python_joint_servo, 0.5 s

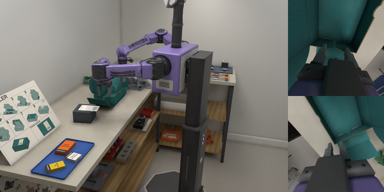R joints 108 33 66 100 -51 -85 1, 494 -100 126, -1 5 -100, 100 -9 -1, 24. L joints 88 37 82 99 -64 -97 14, 502 118 82, 1 0 -100, -98 -21 -1, 60. Torso joints 789. Base. Camera -544 1547 768, 43 -82 -37, -88 -47 1
right.servo_j([1.883, 0.575, 1.144, 1.744, -0.889, -1.478, 0.017])
right.gripper.move(0.024)
left.servo_j([1.544, 0.642, 1.425, 1.720, -1.115, -1.687, 0.239])
left.gripper.move(0.060)
torso.move(0.789)
base.move(0.000, 0.000, 0.000)

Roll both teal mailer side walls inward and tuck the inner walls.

right.servo_j([1.908, 0.734, 1.052, 1.448, -0.605, -1.467, 0.416])
right.gripper.move(0.027)
left.servo_j([1.529, 0.641, 1.416, 1.720, -1.138, -1.672, 0.239])
left.gripper.move(0.061)
